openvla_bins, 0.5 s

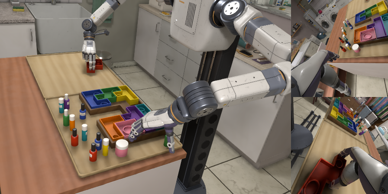R -317 -192 1625, -12 86 49, 20 51 -84, 90, tips 15 -6 124, 24 98 126, 6 98 126, -10 40 64, -21 39 57. L 25 133 820, -12 86 49, 88 32 -35, 96, tips 15 12 123, 21 -106 124, 4 -106 125, -13 -107 122, -28 -104 102. Base. Camera 715, 12 -86 -49

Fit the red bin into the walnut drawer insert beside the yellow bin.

151 111 86 132 99 110 198 128 128 128 128 128 128 128 128 128 128 128 124 128 129 126 128 128 128 128 128 128 255 128 128 128 128 128 128 128 128 128 128 128 128 128 128 128 128 128 128
